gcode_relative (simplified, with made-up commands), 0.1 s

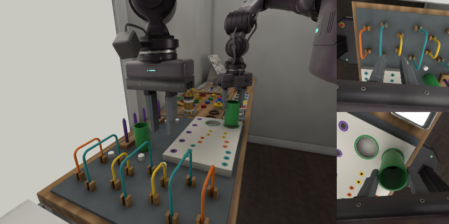R 324 -181 119, 1 -1 -100, -86 -51 0, 51. L 400 235 193, 0 0 -100, 100 1 0, 26. Base. Camera 249 496 327, 44 -83 -33, -89 -45 -5

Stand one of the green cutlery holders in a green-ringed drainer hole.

T1 G91 G1 X0.0 Y0.0 Z-2.4 A0.0 B0.0 C0.0 S46.5
